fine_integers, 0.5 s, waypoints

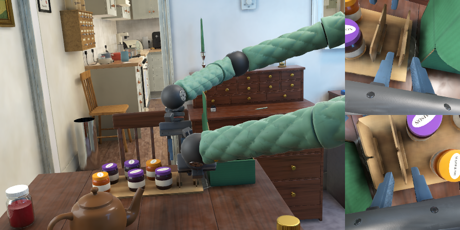R 863 137 82, -2 30 -96, 100 5 0, 31. L 803 253 70, 3 -79 -61, -100 -4 0, 30. Base. Camera 803 1382 519, 5 -97 -23, -100 -4 -7
86267,13661,8226,-20093,-21012,-3004,3051,80291,25288,7013,17126,-16392,8447,2954,0,0,0

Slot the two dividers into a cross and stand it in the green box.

86238,13675,5987,-20089,-21023,-3022,3051,80311,23366,5511,17143,-16284,8559,2954,5,26,2
